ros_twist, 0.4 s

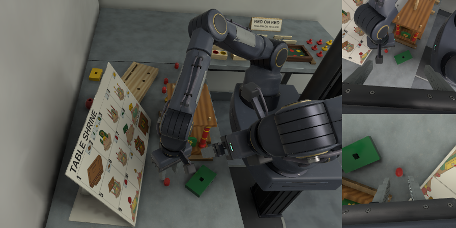R 443 187 871, 0 0 -100, 86 50 0, 38. L 333 275 1125, 17 -50 -85, -95 -31 0, 110. Base. Camera 532 621 1587, -11 -69 -72, -99 6 10

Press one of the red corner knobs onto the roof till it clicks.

right_twist: {linear: {x: 0.000, y: -0.002, z: -0.047}, angular: {x: 0.00, y: 0.00, z: 0.00}}
right_gripper: {position: 0.038}
left_twist: {linear: {x: 0.000, y: 0.000, z: 0.000}, angular: {x: 0.00, y: 0.00, z: 0.00}}
left_gripper: {position: 0.110}
cmd_vel: {linear: {x: 0.000, y: 0.000}, angular: {z: 0.000}}
